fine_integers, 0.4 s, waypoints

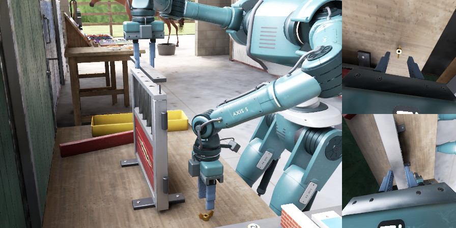R 510 28 384, 0 -1 -100, -100 1 0, 32. L 409 283 62, 0 0 -100, 2 100 0, 48. Base. Camera 705 1036 552, -25 -92 -30, -96 27 -1
50957,2824,38377,21995,-22326,148,3156,40912,28266,6205,288,31409,65,4765,0,0,0

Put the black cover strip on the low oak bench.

43844,-813,37641,21997,-22332,139,0,40893,28291,6229,286,31406,66,4765,2,0,-1
